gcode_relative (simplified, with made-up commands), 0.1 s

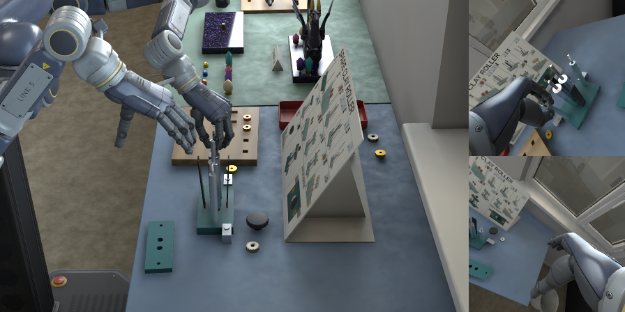R 361 -471 386, 0 0 -100, 100 0 0, 96, tips 15 -12 123, 21 106 124, 4 106 125, -13 107 122, -28 104 102. L 439 -119 144, 6 -4 -100, -87 50 -7, 9, tips 15 -33 124, 24 -55 125, 6 -57 125, -10 -43 56, -22 -41 51. Base. Camera 531 -1569 1100, -3 83 -56, 100 1 -3

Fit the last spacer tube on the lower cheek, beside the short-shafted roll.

T2 G91 G1 X0.3 Y-0.1 Z-0.2 A0.0 B0.0 C0.0 S14.5
T2 M100 (thumb) 0.0 1.6 0.1
T2 M100 (index) 0.0 -1.6 0.1
T2 M100 (middle) 0.0 -1.7 0.1
